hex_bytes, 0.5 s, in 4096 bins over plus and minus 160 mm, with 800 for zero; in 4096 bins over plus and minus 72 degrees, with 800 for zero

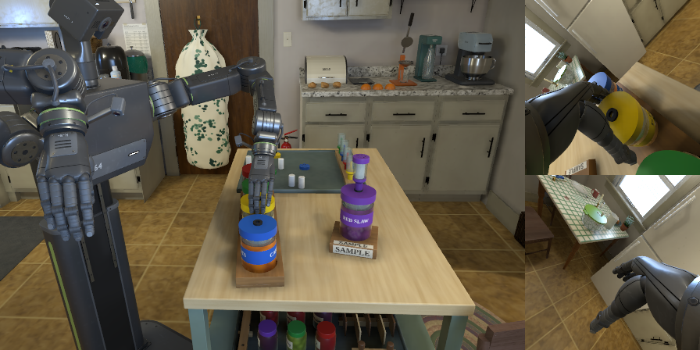R -257 262 485, 0 100 0, 33 0 -95, 81, tips 13 -10 103, 18 89 104, 3 90 105, -11 90 102, -24 88 86. L -24 454 894, 1 100 2, 17 -2 99, 81, tips 12 17 100, 18 -95 101, 3 -96 102, -11 -96 99, -24 -94 82. Base. Camera 1447, -1 39 92, 100 2 0

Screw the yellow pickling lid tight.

8008008008008008000008008008008008008008008008008008008008008008007F97F98087FD7FC39B000800800800800800800800800800800800800800800800800800800
